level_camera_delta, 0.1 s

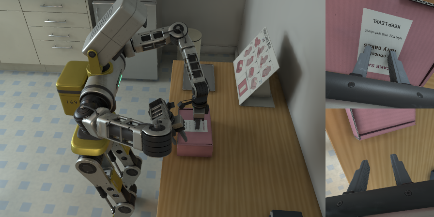R 64 987 860, 42 91 0, 91 -42 -1, 40. L 156 1046 1016, 0 100 0, 6 0 100, 32. Base. Camera 1140, -1 68 73, 100 1 0

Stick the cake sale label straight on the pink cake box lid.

R500500500500500500500 L486492500500500500500 B500500500
